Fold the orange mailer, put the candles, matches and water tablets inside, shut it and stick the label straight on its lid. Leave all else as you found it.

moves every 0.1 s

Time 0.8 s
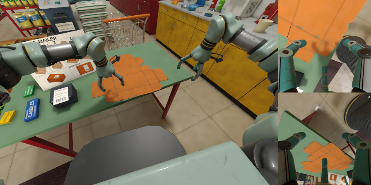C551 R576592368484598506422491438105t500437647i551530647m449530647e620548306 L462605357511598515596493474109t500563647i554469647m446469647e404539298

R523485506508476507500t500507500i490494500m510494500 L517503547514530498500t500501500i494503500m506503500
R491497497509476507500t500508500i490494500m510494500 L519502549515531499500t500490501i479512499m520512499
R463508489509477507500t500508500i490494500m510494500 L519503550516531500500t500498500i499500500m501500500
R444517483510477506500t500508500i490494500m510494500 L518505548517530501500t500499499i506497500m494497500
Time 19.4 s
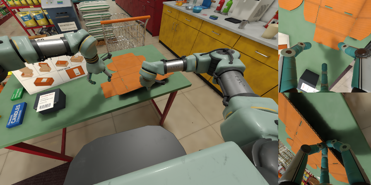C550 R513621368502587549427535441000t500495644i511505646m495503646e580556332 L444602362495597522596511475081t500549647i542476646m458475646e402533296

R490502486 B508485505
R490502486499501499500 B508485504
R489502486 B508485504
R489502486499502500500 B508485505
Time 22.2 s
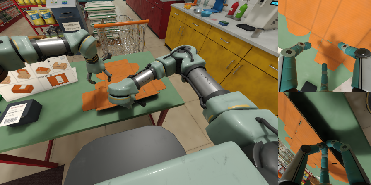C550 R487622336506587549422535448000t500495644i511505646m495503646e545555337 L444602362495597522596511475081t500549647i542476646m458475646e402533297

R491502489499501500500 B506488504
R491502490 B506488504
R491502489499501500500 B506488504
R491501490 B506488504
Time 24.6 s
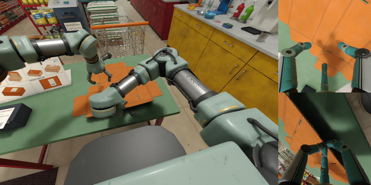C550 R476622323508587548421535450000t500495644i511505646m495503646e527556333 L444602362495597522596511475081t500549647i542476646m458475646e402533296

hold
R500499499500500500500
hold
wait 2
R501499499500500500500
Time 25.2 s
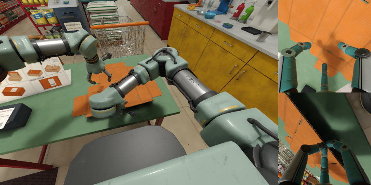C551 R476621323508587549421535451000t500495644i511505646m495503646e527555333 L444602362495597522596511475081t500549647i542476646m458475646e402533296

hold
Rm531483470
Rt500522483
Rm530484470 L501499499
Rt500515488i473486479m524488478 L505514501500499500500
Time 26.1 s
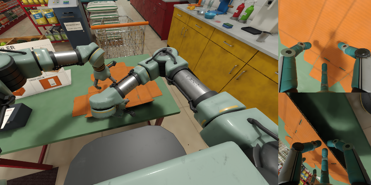C551 R476622323509587549421536450018t500482644i514507644m487508644e527555333 L448615364494597522597511477081t500549647i542476646m458475646e407543300

Rt500491502i510506502m490506502 L508530502
R506498500499496501500i503502501 L502517500
R513499502498490503500t500501500i499500500m500499500e528499507 L501513498
R519500504497485504500e540496509 L500513499
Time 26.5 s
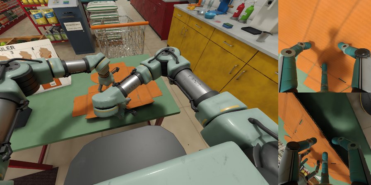C551 R478621324505588548423534446048t500468646i527516647m472517647e531555334 L451627365493597522597512478081t500548646i542476646m458475646e410549302

R522500505497484505500e546492509 L501514499
R522499505497483505500e547488507 L500515499m499501501
R521500506496483505500m501499500e550494504 L500515499
R521500506496483504500t500501501e551499501 Lm499503502
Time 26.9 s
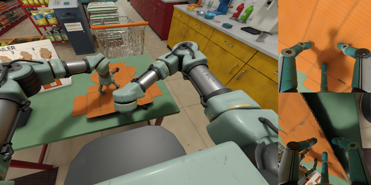C550 R485622326489589544434527429047t500468646i526515647m473516647e547552338 L450628366494597522597511478080t500547646i542476646m458473645e410550303

R520500507497484504500e554505499 Lt500503501
R516500505498488503500t500501500e542503498 Lm499504503
Lt500504502m499505503
hold
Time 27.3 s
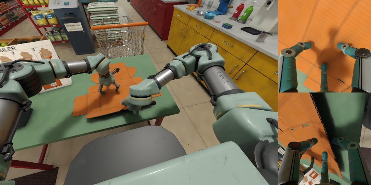C550 R490622328479590539446522419045t500469647i526515647m473516647e562553337 L450628366493598521597511478080t500546646i542476646m458473646e410551303

L498515499501500500500t500505502
Lm499506502
Lt500505501
Lt500505501m498505502
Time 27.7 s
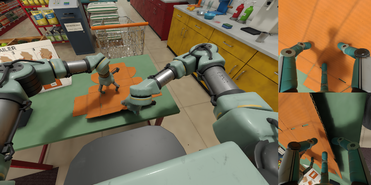C550 R490622328479590539446522419045t500470646i526515647m473516647e562553338 L450628367494598520597511478081t500548647i542476646m458475646e410551303

R497495506 Lm498505502
R492489515 Lt500505501
R489484522 Lm498506502
R490481524
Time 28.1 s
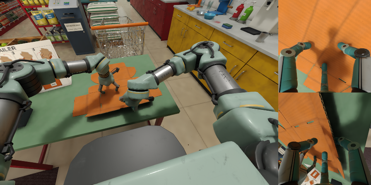C550 R488619332480590539446522419047t500470646i528516647m473516647e562551338 L450628367494598520597511478081t500548647i542476646m458475647e410551303

R491482526 Lt500505501
R492486528i496498499
R491492530i494496498 Lt500505500
R491496532i493495498
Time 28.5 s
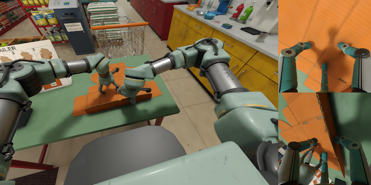C550 R485614343480590538446522419050t500470646i532519648m473516647e563548338 L450628367493598521597511478081t500549647i542476646m458476647e410551303

R490500532i491494498e500502501 L501516498t500505500
R491504532i490494497e498503501
R493509524i488493497e497505501
R496513515i488492497
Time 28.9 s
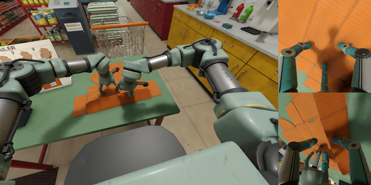C550 R482615352480590538445522419047t500470646i528517647m473516647e562549338 L450627367493598521597512478081t500548646i542476646m458476647e411550304

R498512506 Lt500506501
Ri493494498
hold
Ri495496500
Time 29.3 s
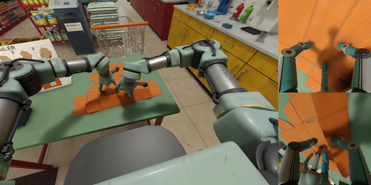C550 R482617353480590538446522419044t500470646i524514645m473516647e562549338 L450627367493598521597512478081t500548646i542476646m458476647e410550304

hold
hold
R499506504i496497501 Lm498505501
R499508504
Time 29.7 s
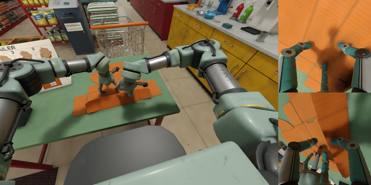C550 R482617353480590538446522419043t500470646i524514645m473516647e562549338 L450627367493598521597512478081t500548646i542476646m458476647e410550304

R499510504i497497501
R499511505i498498501
R499511505i499499502
R499510505i500500503
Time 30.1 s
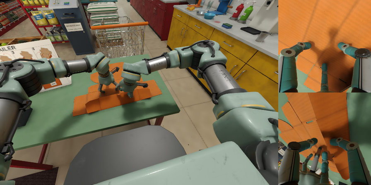C550 R482618353480590538446522419042t500470646i522512644m473516647e561550339 L450627368493597521597512478081t500548646i542476646m458476646e410550304

R499511505i502501504
Ri503502504
R499512506i504503505
Ri505505505
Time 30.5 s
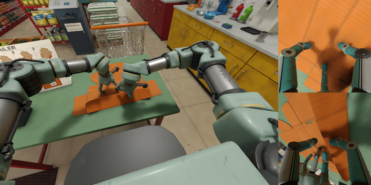C550 R482618353480590538446522419041t500470646i521511644m473516647e561551339 L450627368493597521597512478081t500549646i542476646m458476646e410550304

R499511505i507505505
R499511505i508507506 Lm497505502
Ri509507506
Ri510508506
Ri512509507
Ri513510507
Ri514511507 Lt500507501
Ri515512507
R499513504i516513507
R499515504i517513507
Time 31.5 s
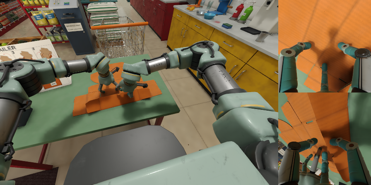C550 R481618353480590538446522419042t500470646i522512644m473516647e561551339 L450627368493597521597512478081t500549647i542476646m458476647e410550304

R499516504i517514507
Ri518515507
R500517504i519516507
Ri520517507
Lt500506501
Ri521518507
hold
R499517505i522519507
Ri522520507
R499517504i523520507
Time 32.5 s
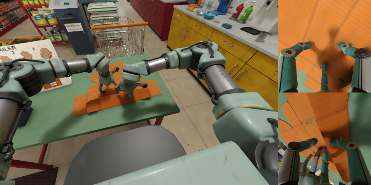C550 R481619353480590538446522419041t500470646i522511644m473516647e561551339 L450627368493597521597512478081t500548647i542476646m458475647e410550305

Ri523521507
hold
hold
Ri524522507 Lt500506500
hold
Ri524523507
Lm496506501
Ri525524506
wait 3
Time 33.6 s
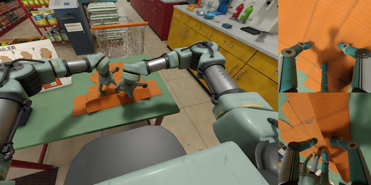C550 R481619354480590538446522419042t500470646i523512643m473516647e561551339 L450627368493597521597512478081t500548646i542476646m458475646e410550304

Ri525524507
hold
Ri525525507
hold
hold
Lt500505501
hold
hold
hold
Ri525525506
Ri525526506
hold
hold
hold
hold
Lm496507501
hold
R499517502i524526506 Lm496507502
hold
hold
Lt500505501
hold
R499517502
hold
hold
Lt500505501
hold
hold
Ri524525506
Lm496508501
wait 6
R499518502
Ri524524506
R499517502i524524507
Lm496508500
hold
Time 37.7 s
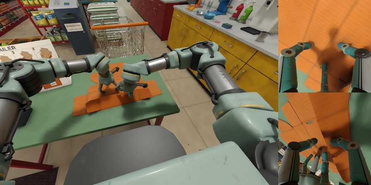C550 R481619354480590538446522419042t500470646i522513643m473516647e561551339 L450627368493597521597512478081t500548647i542476646m458475647e410550304

hold
Lm496508501
R499517502
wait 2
Lt500505500
R499518502i524524507
hold
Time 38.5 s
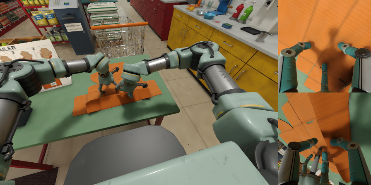C550 R481619354480590538446522419042t500470646i522513643m473516647e561551339 L450627368493597521597511478081t500548646i542476646m458476646e410550304

R499517502
hold
Lm496508502
hold
Lt500504501
hold
hold
Ri524523507
Lt500504501
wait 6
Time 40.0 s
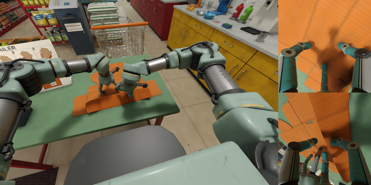C550 R481619354480590538446522419042t500470646i522513643m473516647e561551339 L450627368493597521597512478081t500548646i542476646m458476647e410550304

R502497494500500501500t500505500i510510507m505497500
R505494485i504503505
R508491477t500505500i499496501m505497500 Lt500504501
R510493469500501500500t500504500i493492498m504498499
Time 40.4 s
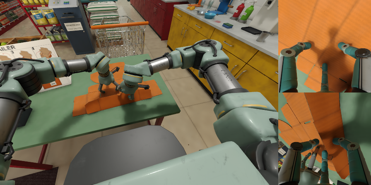C550 R484616347479590538446522419038t500475646i526517647m479513647e563550337 L450627367493598520597511478081t500549646i542476646m457476646e411550303

R509495472494507494500i494494499
R506500479487514487500t500502499i496496498m504497498
R500504485483518482500t500506498i491495497m509494497
R494505487483518482500t500507497i491495496m509494496 Lm497507501
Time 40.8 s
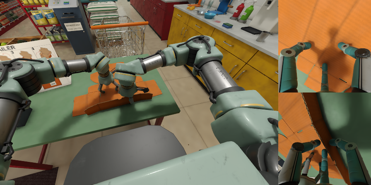C550 R486617339500597525436519426023t500480645i518511645m485509645e555547338 L450627367493598521597511478081t500549647i542476646m457476647e410550303

R483504488488512488500t500499501i500500501m499500501
R474502490t500495502m493504503
R469502491t500495502 Lt500503501
R469501492
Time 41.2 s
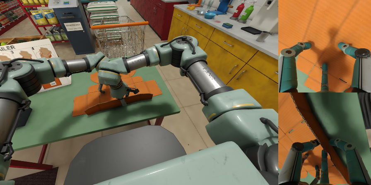C550 R477618335509598517432519430029t500477646i519511646m481511647e541547337 L450627367493598521597511478081t500549647i542476646m457476646e411550303

R479501494500500500500
Lm497506502
R499500500
hold
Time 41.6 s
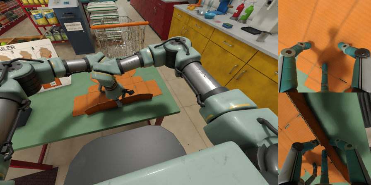C550 R473618333509598517431519430030t500477646i520511646m480511647e535547336 L450627367493598521597511478081t500549647i542476646m458476646e411550303

hold
Lt500503501
hold
R500500501
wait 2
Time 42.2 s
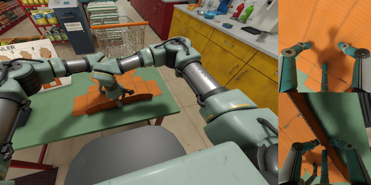C550 R473618334509598517432519430030t500477646i520511646m480511647e535547336 L450627367493598521597511478081t500548647i542476646m458476647e411550303

hold
R501498500
R501497500500499500500 Lt500503500
R501496500 Lm498506501
R501498500
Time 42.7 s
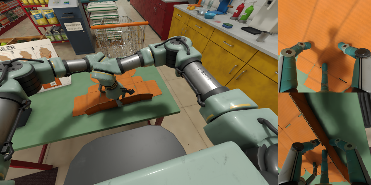C550 R473617334509598518432519429030t500477646i520511646m480511647e536547336 L450627367493598521597511478081t500549646i542476646m458476646e411550303

hold
hold
R500500499t500505500i496498500m505498500 Lm498505502
R501500499
R501500498t500505500i496498500m505497500
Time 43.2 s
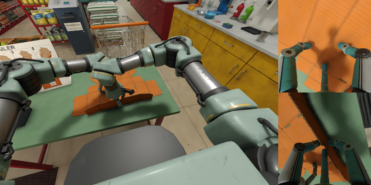C550 R474617333509598518432519429022t500482646i517510646m484510647e536547336 L450627367493598521597511478081t500549646i542476646m458476646e411550303

Rt500505500i496498500m505497500
Rt500505500i496498500m505497500
Rt500505500i496497500m505497500
Rt500505500i496497500m505497499
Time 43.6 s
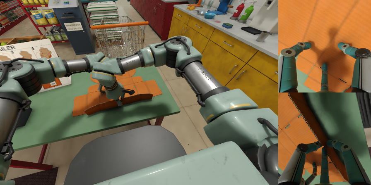C550 R474617333509598518432519429010t500488647i512507647m489506647e536547336 L450627367493598521597511478081t500548646i542476646m458476646e411550303

Rt500505500i496497500m505497499 Lt500502501
Rt500505500i496498500m505497500
Rt500505500i499500500
Rt500502499i498499499m501499499
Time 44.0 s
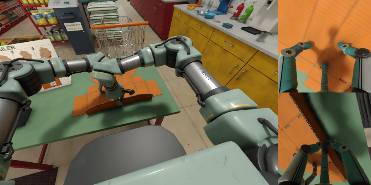C550 R474617333509598518432519429004t500492647i511506647m493504648e536547337 L450627367493598521597511478081t500548646i542476646m458475646e411550303

Rt500510494i485491491m513492491 Lt500503501
Rt500520486i473484479m525486479
Rt500526481i466481470m532482470 Lm498506502
hold
Rm530483471
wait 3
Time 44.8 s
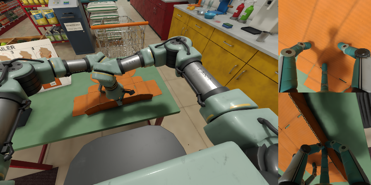C550 R474617333509598517432519429000t500494645i509505646m495503645e536547336 L450627367493598521597511478081t500548647i542476646m458475646e411550303

L500497497501499499500t500498501i496502500m502505501
L500479497503496497500t500489500i489506500m510507500
Rm530483472 L497461497507481486500t500488500m510506500
L491450496512465475500t500487499i490506500m512505499
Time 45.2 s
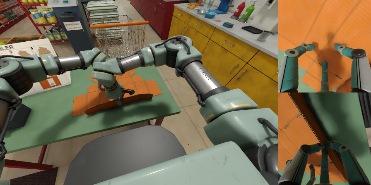C551 R474617332509598517432519429000t500494645i508505646m495503645e536546335 L451621365497597523599506486063t500539647i534480646m465481647e407546300

L477457492511455466500t500494499i494504499m508503498
L465468491508453461500t500483495i480512493m521512492
L454483491503454458500t500497500i497502500m503502500
L450494490500456456500t500491498i490505497m510506497
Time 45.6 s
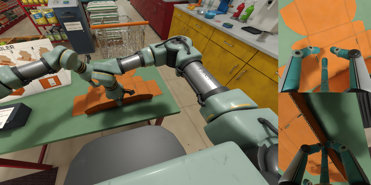C550 R474617332509598517432519429000t500494645i508505646m495503645e536546336 L438608363527587541577455546034t500526645i521488644m479488644e384553284

L448500490496458454500t500505503i506496504m493496504
R502496497499500500500 L448502489493460453500t500504502
R503482487496501499500 L449501490489464451500
R505465477492502498500 L449502490486467450500t500502500
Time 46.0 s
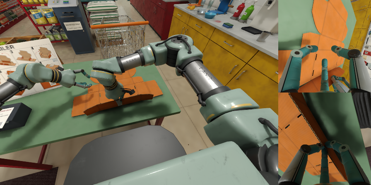C551 R474614330510598514432517429000t500494645i508505646m495503645e537545335 L420608360551568553509435575043t500530647i525485647m474485647e370568263

R505452475490503497500 L449502490483470449500i501500500
R504446479488503496500 L449502490481473448500
R502444486488502496500 L450502490478478447500
R502442492487501497500 L454501491479482450500
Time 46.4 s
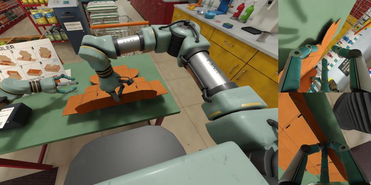C550 R476594323515599500430510429000t500494645i508505646m495503645e536534335 L400609357570541559449472581044t500530646i526485647m474485647e368579252

R502442495487501497500 L470500494485489465500
R502441496487501497500 L488498497
R502442495488501497500 L500497499
R502445495489501497500
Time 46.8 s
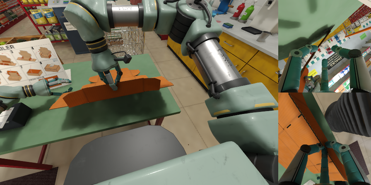C551 R476576321518597485430502429000t500494645i508505646m495503645e536521331 L395608356574531560439492579044t500530646i526485647m474485647e370582252

R501462496492501498500
R500482498496500499500
hold
hold
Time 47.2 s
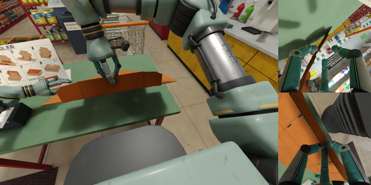C550 R476566320520596478429498429000t500494645i508505646m495503645e535515329 L395609356574531560439492579044t500530646i526485647m474485647e370582252

hold
hold
hold
R503499498
L503498499
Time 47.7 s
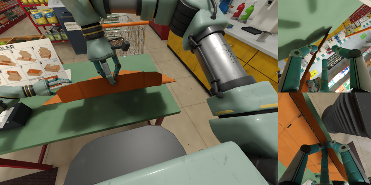C550 R476566320520596479429499429000t500494645i508505646m495503645e535515329 L395608356574531560439492579044t500530646i526485647m474485647e370582252

R503499498
hold
L501498498
hold
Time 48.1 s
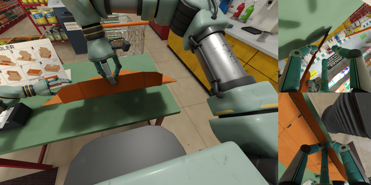C551 R476566320520596479429499429000t500494645i508505646m495503645e535515329 L395608356574531560439492579044t500530646i526485647m474485647e370582252

hold
L517502509e509501513
L532505519501500501500
L543508527
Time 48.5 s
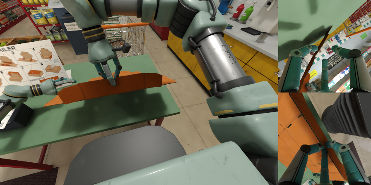C550 R476568320520596479429499429000t500494645i508505646m495503645e535516329 L402612360574531560439491579044t500530646i526485647m474485647e372584255

L543509526501500501500
L539507524
L534504521
L531504519
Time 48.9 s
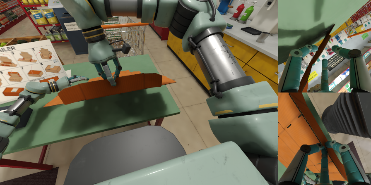C551 R476568320520596479429499429000t500494645i508505646m495503645e535516329 L416615369574531560440490579044t500530646i526485647m474485647e378588262

L528503517
L520502511
L510500505
hold
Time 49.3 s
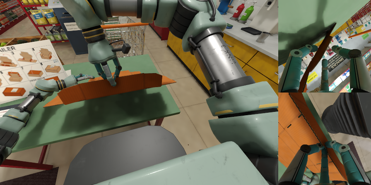C551 R476568320520596479429498429000t500494645i508505646m495503645e535516329 L421616373574531560439490579044t500530646i526485647m474485647e382589267

hold
L501499498t500496500i496502500m504502500
Lt500495500i495503500m505503500
L502499498t500495500i495503500m505503500
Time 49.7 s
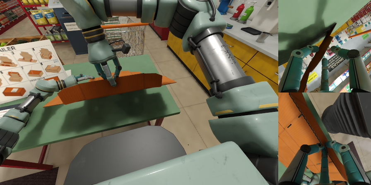C551 R476568320520596479429499429000t500494645i508505646m495503645e535516329 L422616373574531560439490579036t500526646i523487647m477487647e382589267

L502499498t500495500i495503500m505503500
Lt500495500i495503500m505503500
L501499498t500495500i495503500m505503500
L501499498t500495500i495503500m505503500
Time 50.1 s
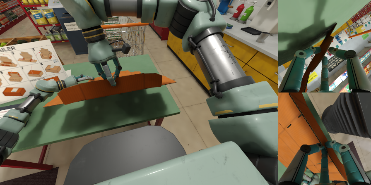C551 R476568320520596479429499429000t500494645i508505646m495503645e535516329 L422617373574531560439490579023t500520646i517491647m483490647e382589267

Lt500495500i495503499m505503499
Lt500495500i494503499m505503499
L501499499t500495500i495503500m505503500
Lt500495500i496502500m504502500
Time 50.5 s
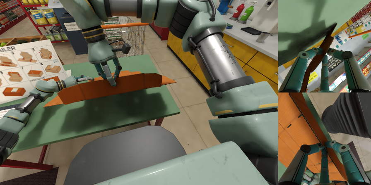C551 R476568320520596479429499429000t500494645i508505646m495503645e535516329 L421617373573531560439490579010t500514647i511494647m489494647e382589267

Lt500495500i496502500m504502500
Lt500495500i495503500m505503500
Lt500495500i499500500
Lt500494500i500500499m500500499
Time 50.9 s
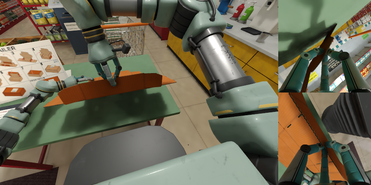C551 R476568320520596479429499429000t500494645i508505646m495503645e535516329 L421617373573531560439490579004t500509647i510494648m492496647e382590267

Lt500494497i491505495m507504496
Lt500485490i477513485m520511486
Lt500477483i467519473m530517475
Lt500474481i465521469m532518471
